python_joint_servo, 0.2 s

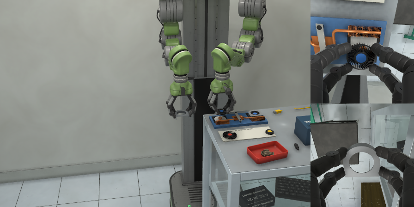R joints 0 -18 86 47 115 154 21, 492 -197 73, 0 0 -100, -7 100 0, 39, tips 18 -28 146, 18 26 146, -18 32 146, -18 -34 146. L joints -30 -8 79 42 121 147 -114, 467 -23 62, 0 0 -100, 10 -100 0, 28, tips 19 21 146, 18 -24 146, -18 -24 146, -18 19 146. Torso joints 835. Base. Camera 1938 -342 836, -90 2 -44, 5 100 -5
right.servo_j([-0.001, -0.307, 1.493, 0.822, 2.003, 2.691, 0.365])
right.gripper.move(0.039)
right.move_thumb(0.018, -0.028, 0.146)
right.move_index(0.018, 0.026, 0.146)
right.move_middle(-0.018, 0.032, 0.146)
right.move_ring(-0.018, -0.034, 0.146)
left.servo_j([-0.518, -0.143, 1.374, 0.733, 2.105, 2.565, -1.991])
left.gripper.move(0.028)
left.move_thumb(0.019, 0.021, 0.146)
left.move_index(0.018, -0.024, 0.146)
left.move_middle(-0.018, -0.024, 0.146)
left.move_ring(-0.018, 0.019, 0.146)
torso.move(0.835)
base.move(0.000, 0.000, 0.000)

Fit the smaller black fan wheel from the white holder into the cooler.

right.gripper.move(0.024)
right.move_thumb(0.017, -0.005, 0.139)
right.move_index(0.022, -0.007, 0.132)
right.move_middle(-0.014, -0.006, 0.130)
right.move_ring(-0.014, 0.003, 0.132)
left.servo_j([-0.524, -0.147, 1.338, 0.757, 2.134, 2.533, -1.982])
left.gripper.move(0.014)
left.move_thumb(0.018, 0.009, 0.142)
left.move_index(0.018, -0.007, 0.141)
left.move_middle(-0.018, -0.008, 0.141)
left.move_ring(-0.018, 0.004, 0.141)
